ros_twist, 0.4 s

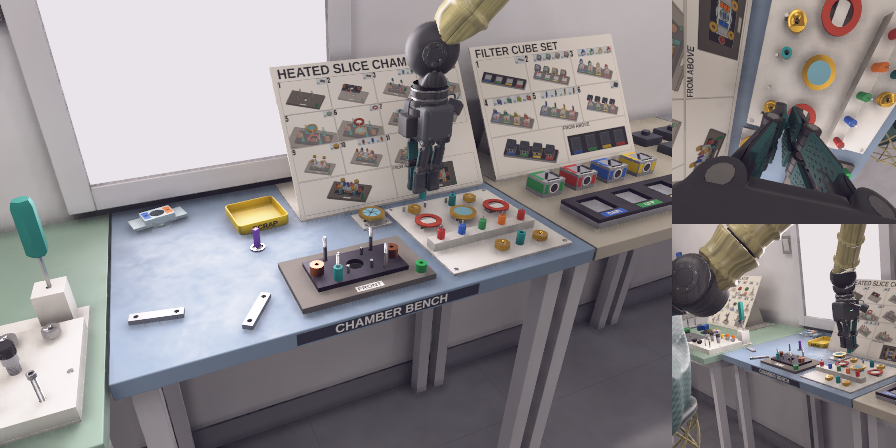R 566 -506 76, 0 -1 -100, -78 63 -1, 7. Base. Camera 298 285 440, 44 -76 -48, -87 -49 -2

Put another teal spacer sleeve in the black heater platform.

twist: {linear: {x: 0.070, y: 0.205, z: 0.045}, angular: {x: 0.00, y: 0.00, z: 0.00}}
gripper: {position: 0.000}
cmd_vel: {linear: {x: 0.000, y: 0.000}, angular: {z: 0.000}}
